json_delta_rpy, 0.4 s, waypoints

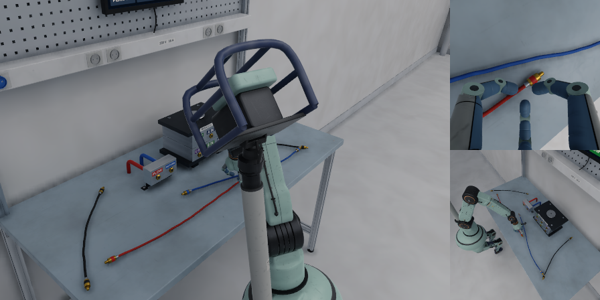R 340 -377 44, 10 -36 -93, -93 -36 4, 26, tips 0 -21 133, 18 10 132, -19 11 133. Base. Camera -363 863 1009, 46 -73 -51, -83 -55 4

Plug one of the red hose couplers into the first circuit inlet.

{"arm": {"position": {"x": -1.1, "y": -5.5, "z": -12.0}, "rotation": {"roll": 1.2, "pitch": -11.8, "yaw": 1.5}, "thumb": {"thumb_x": 0.0, "thumb_y": 0.1, "thumb_z": 0.0}, "index": {"index_x": 0.0, "index_y": -0.1, "index_z": 0.1}, "middle": {"middle_x": -0.7, "middle_y": -0.1, "middle_z": 0.2}}, "base": {"forward": -0.2, "left": -0.3, "turn_left": 0.0}}
